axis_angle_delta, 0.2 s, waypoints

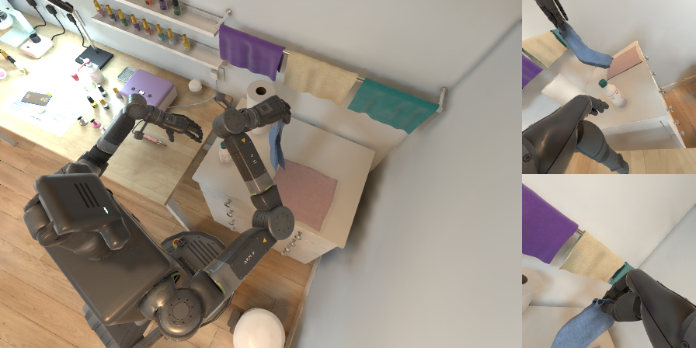R 608 1 663, 52 -12 -85, 82 -20 53, 0, tips 14 40 125, 20 54 126, 3 53 125, -12 47 122, -28 49 109. L 392 280 431, 11 -14 -98, -63 75 -18, 96, tips 15 12 123, 21 -106 124, 4 -106 125, -13 -107 122, -28 -104 102. Base. Camera 148 -302 1397, 33 25 -91, 69 -73 5

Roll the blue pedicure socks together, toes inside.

right position: -2.9 0.5 -0.1; rotation: -0.31 -0.90 0.31 1.5; gripper: 0.0; thumb: 0.4 3.3 -1.6; index: 0.0 -2.0 -0.9; middle: 0.1 -0.9 -0.4; ring: 0.0 0.1 0.0; little: 0.0 0.1 0.0
left position: 0.0 0.0 0.0
base: 0.0 0.0 0.0
